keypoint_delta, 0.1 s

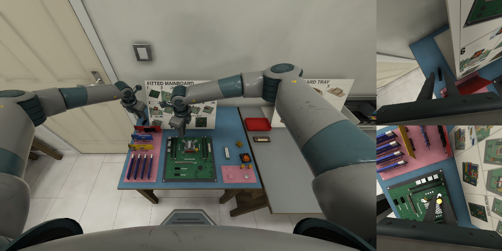R -31 618 422, 0 100 -1, 44 1 90, 17. L -293 667 584, 7 98 20, 94 0 -35, 29. Base. Head 0 52. Camera 723, 0 79 61, 100 0 0

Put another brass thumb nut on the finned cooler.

R501518499506501516492501486 L500500500500499500500499500 B500500500
